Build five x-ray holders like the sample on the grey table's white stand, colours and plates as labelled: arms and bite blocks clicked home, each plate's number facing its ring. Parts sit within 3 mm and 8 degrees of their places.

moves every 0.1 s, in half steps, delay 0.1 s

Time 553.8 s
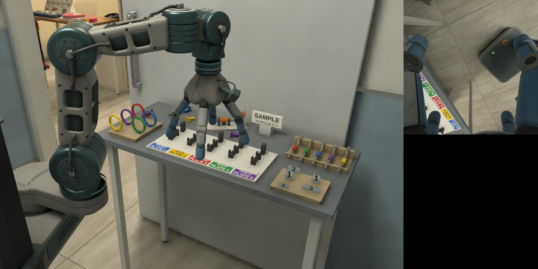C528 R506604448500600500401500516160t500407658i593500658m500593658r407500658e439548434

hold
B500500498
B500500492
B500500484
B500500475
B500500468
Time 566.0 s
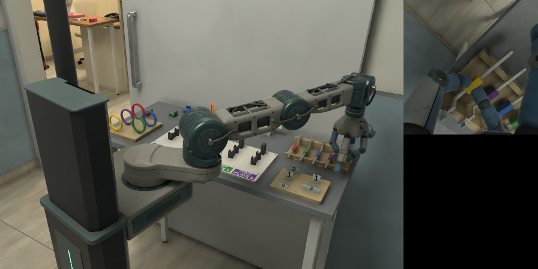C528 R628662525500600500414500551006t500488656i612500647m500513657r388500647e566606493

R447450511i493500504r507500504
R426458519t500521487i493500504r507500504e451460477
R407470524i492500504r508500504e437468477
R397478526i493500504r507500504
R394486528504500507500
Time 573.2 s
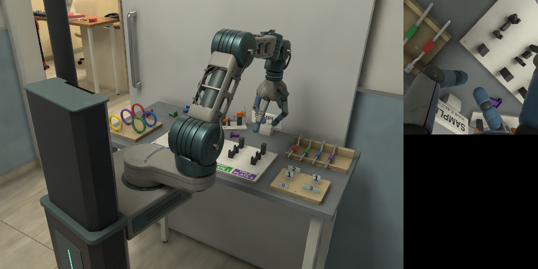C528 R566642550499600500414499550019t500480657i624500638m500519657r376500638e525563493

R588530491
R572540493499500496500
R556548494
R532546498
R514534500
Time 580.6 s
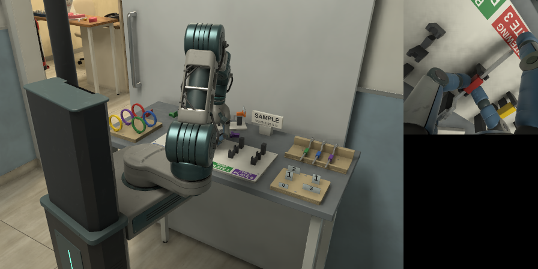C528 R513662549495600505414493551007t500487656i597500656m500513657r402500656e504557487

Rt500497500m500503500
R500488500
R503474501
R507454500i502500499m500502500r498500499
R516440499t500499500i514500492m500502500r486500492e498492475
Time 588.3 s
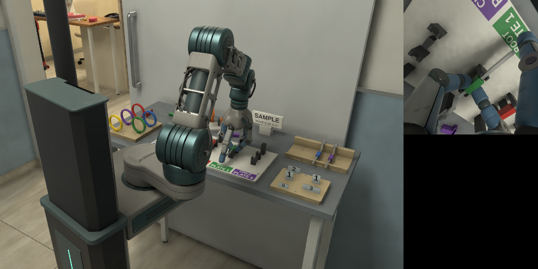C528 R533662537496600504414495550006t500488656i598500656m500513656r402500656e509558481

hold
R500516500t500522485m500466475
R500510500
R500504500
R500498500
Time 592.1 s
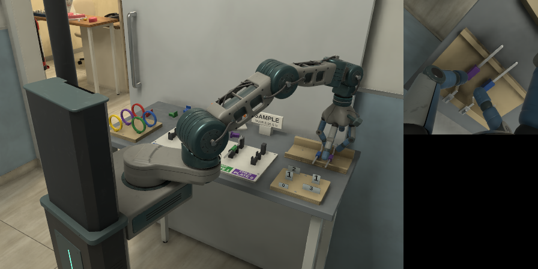C528 R618656530500600500414500550020t500480658i624500638m500519658r376500638e555584496

R501534502
R499544503e502520499
R500538500e503520498
R500524500
R500512500
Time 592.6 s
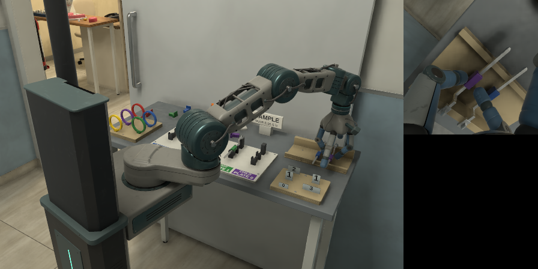C528 R618664531500600500414500551020t500480658i624500638m500519658r376500638e556588497

hold
hold
hold
Rt500505500m500494500
hold
Rt500505500m500494500
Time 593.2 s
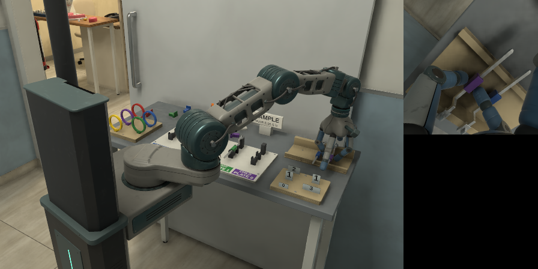C528 R618666531500600500414500551015t500483658i624500638m500517658r376500638e556588497

Rt500505500m500494500
Rt500505497i500500501m500493496
Rt500514492i496500503m500479487r503500503
Rt500522485i493500506m500467475r506500505
Rt500523484m500464472r507500506
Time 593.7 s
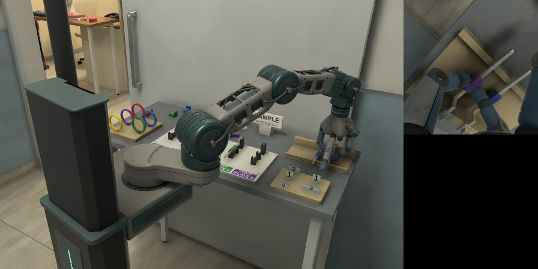C528 R618666531500600500414500551007t500487657i622500640m500513657r377500639e556588497

R500498500t500523485i493500505r507500506
R500488500i493500505r507500505
R497474499i493500505r507500505
R486458500i493500505r507500505
R470448498i493500505r507500505
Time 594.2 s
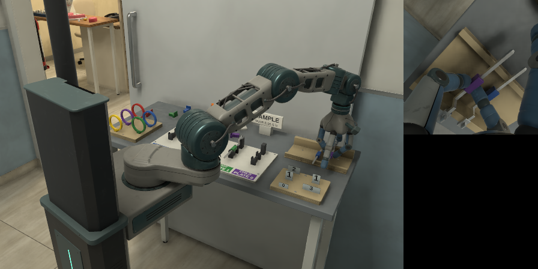C528 R618662531500600500414500551006t500488656i612500647m500513657r388500648e556587496

R447448497t500522486i493500504r507500505
R425454495500500500500i493500504r504500503
R406464493i492500504m500464472r501500500
R395472494i493500504r497500498
R389480493e423452458
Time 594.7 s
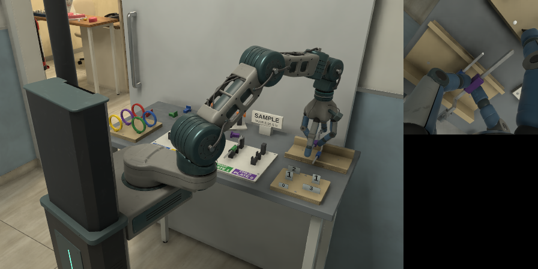C528 R600650529501600500414501551006t500488656i602500654m500513657r394500652e543573490

R389484493e428460461
R388488491e429462463
R387494494
R387502494
R395510494
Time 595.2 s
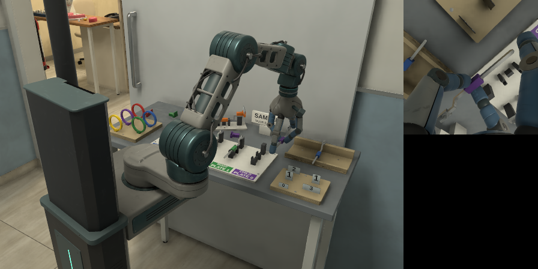C528 R570647528501600500414501551006t500488656i598500656m500513657r392500651e523561479

R412524494
R432534495
R460536498
R482530498
R494518499
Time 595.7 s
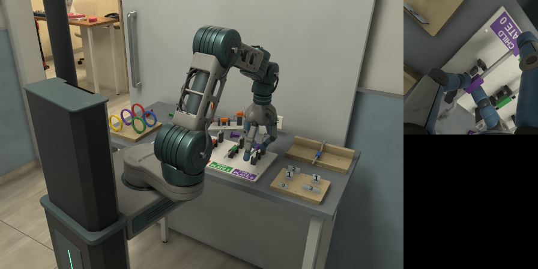C528 R552654526500600500414501551006t500488656i598500656m500513657r392500651e512557475

hold
hold
R501506502501500502500
R501514502503500505500
R502520499503500505500
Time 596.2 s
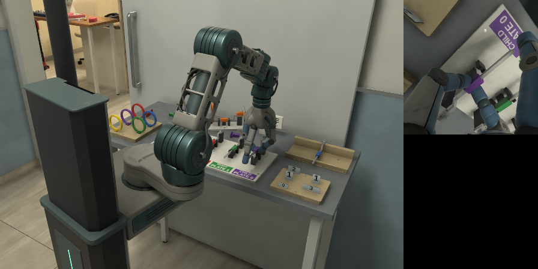C528 R551657527499600500414499551006t500488656i598500656m500513657r392500651e513557476

R502524499503500505500
R500524500
R500522500
R500518500
R500518500
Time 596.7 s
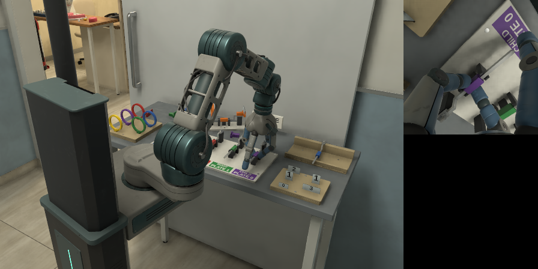C528 R551662527496600502414496550006t500488656i598500656m500512657r392500651e515559477

R500520500
R500516500
R500510500
R500504500
R500498500
R500492500
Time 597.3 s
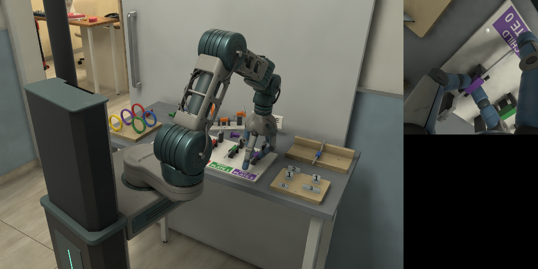C528 R551662526496600502414496550006t500488656i598500656m500512657r392500651e516559477

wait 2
Rt500518489m500472481
R500496500t500506497m500490495
R500498500t500499500m500501500
R500496500t500497500m500503500
R500488500t500496499m500504499
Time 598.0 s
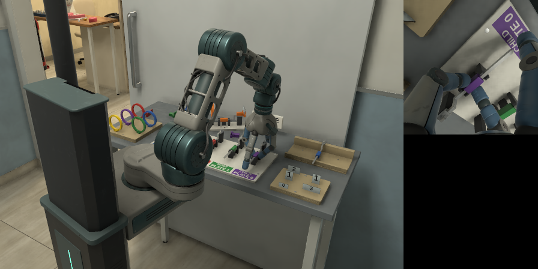C528 R552662526496600502414496551010t500486657i598500656m500515658r392500651e515559477

R503476501m500502499
R511460502t500499500e492500488
R528450505t500499501i513500493m500502500r492500495e502502492
R551458507499500498500t500499501i517500490r489500492
R575474515t500498501i516500490r492500494
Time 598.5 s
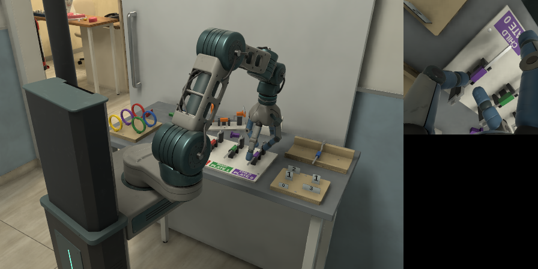C528 R556652527497600502414496551016t500482656i603500653m500518657r388500649e515558475

R592490518499500498500i513500491r494500495
R600502517i511500491r494500495
R602510519499500498500
R602514519498500497500i505500495m500501500r495500496
R600516517
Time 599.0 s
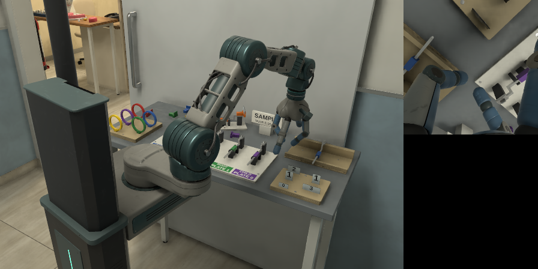C528 R581651531497600501414497550019t500481657i622500640m500519657r378500640e529565483

R600516517499500496500r498500498
R595516516i501500499
R583514516499502496500
R561510512
R536506507
